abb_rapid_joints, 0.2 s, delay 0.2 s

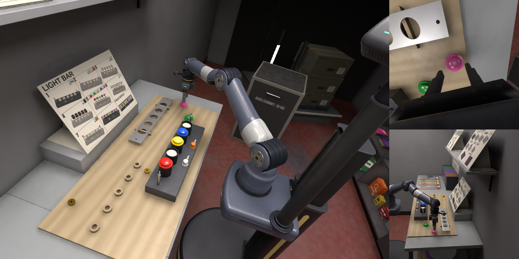R joints 45 72 26 0 82 -50, 533 -466 74, -1 1 -100, 9 -100 -1, 54. Torso joints 538. Base. Camera 266 674 795, 11 -77 -63, -95 -28 17
MoveAbsJ [44.5,71.7,26.4,-0.2,82.4,-49.6], vmax, fine, tool0;
g_MoveTo 53.9;
Set_torso [537.9];
Set_base [0.0,0.0,0.0];

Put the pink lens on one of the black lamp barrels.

MoveAbsJ [44.6,72.5,26.3,-0.3,81.4,-49.6], vmax, fine, tool0;
Set_base [0.0,0.1,0.0];
